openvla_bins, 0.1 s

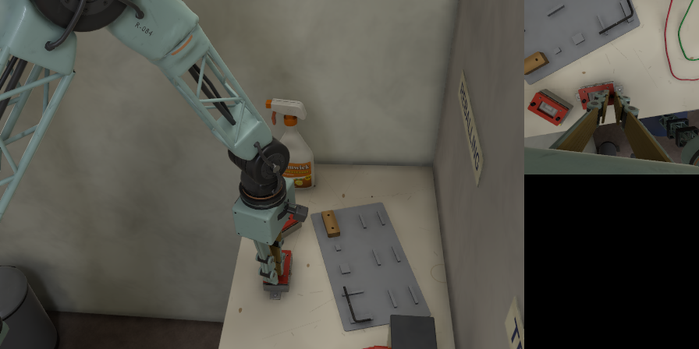R 23 212 1249, 9 73 67, -44 64 -64, 15. Camera 1059, -9 -73 -67

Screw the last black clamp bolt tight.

128 128 128 126 116 118 0
